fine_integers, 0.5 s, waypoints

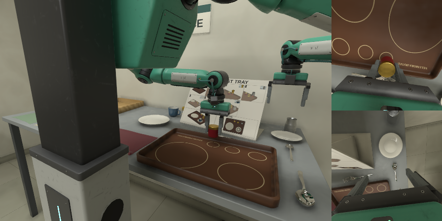R 546 -418 187, 0 0 -100, 0 -100 0, 110. L 360 -174 73, -1 0 -100, 0 100 0, 42. Base. Camera -328 -342 335, 84 49 -25, 50 -86 0
54569,-41823,18727,-31404,-8,35,11000,35956,-17372,7296,10,-31338,57,4191,0,0,0

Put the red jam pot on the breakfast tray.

54556,-41860,18717,-31410,-7,18,11000,36184,-17449,6038,16,-31342,64,3821,1,-1,-1
